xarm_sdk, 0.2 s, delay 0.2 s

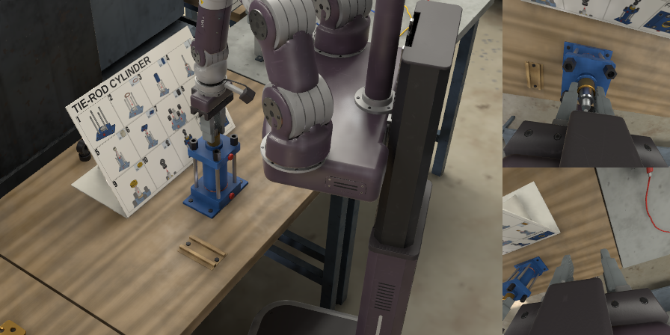R 295 -381 288, -1 1 -100, -49 -87 0, 46. L 298 -14 198, 0 0 -100, -31 -95 1, 28. Base. Camera -177 1251 1321, 21 -71 -67, -96 -29 0
right.set_servo_cartesian([295.4, -380.9, 287.7, -179.9, 0.5, -29.5])
right.set_gripper_position(419)
left.set_servo_cartesian([297.6, -14.5, 198.1, 179.7, 0.1, -18.1])
left.set_gripper_position(257)
base.move(0.0, 0.0, 0.0)

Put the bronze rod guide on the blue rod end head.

right.set_servo_cartesian([295.9, -381.5, 287.4, -179.9, 0.6, -29.5])
left.set_servo_cartesian([298.0, -14.6, 180.5, 179.6, 0.0, -18.1])
left.set_gripper_position(166)
base.move(0.1, 0.0, 0.0)
